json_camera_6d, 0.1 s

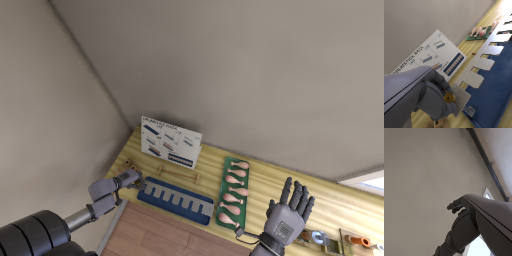R 296 215 484, 53 -36 77, 25 -80 -55, 96, tips 15 -12 123, 26 105 124, 5 106 125, -16 106 122, -40 102 103. L -305 301 813, -1 54 84, -63 65 -42, 19, tips 15 -30 124, 22 -63 125, 5 -64 124, -12 -43 55, -28 -40 51. Base. Camera 1043, 0 -54 -84
{"right": {"position": [0.296, 0.215, 0.484], "rotation": [-0.809, -0.481, 0.338, 0.247, -0.800, -0.546], "gripper": 0.096, "thumb": [0.015, -0.012, 0.123], "index": [0.026, 0.105, 0.124], "middle": [0.005, 0.106, 0.125], "ring": [-0.016, 0.106, 0.122], "little": [-0.040, 0.102, 0.103]}, "left": {"position": [-0.305, 0.301, 0.813], "rotation": [0.775, 0.535, -0.337, -0.632, 0.650, -0.422], "gripper": 0.019, "thumb": [0.015, -0.030, 0.124], "index": [0.022, -0.063, 0.125], "middle": [0.005, -0.064, 0.124], "ring": [-0.012, -0.043, 0.055], "little": [-0.028, -0.040, 0.051]}, "base": [0.000, 0.000, 0.000]}

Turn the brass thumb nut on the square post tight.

{"right": {"position": [0.296, 0.215, 0.484], "rotation": [-0.809, -0.481, 0.339, 0.247, -0.800, -0.546], "gripper": 0.096, "thumb": [0.015, -0.012, 0.123], "index": [0.026, 0.105, 0.124], "middle": [0.005, 0.106, 0.125], "ring": [-0.016, 0.106, 0.122], "little": [-0.040, 0.102, 0.103]}, "left": {"position": [-0.305, 0.301, 0.813], "rotation": [0.522, 0.716, -0.463, -0.853, 0.438, -0.284], "gripper": 0.004, "thumb": [0.017, -0.053, 0.116], "index": [0.021, -0.049, 0.120], "middle": [0.005, -0.053, 0.120], "ring": [-0.012, -0.042, 0.056], "little": [-0.027, -0.040, 0.052]}, "base": [0.000, 0.000, 0.000]}
